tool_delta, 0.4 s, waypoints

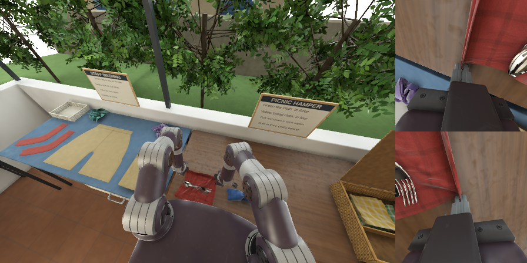R 147 929 379, -5 93 37, 30 -34 89, 2. L -100 930 452, 7 93 36, -28 36 -89, 6. Base. Head 15 48. Camera 956, 0 75 67, 100 0 0

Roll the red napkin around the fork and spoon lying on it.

R498514511496501500498 L500485512505499500501 B500500500
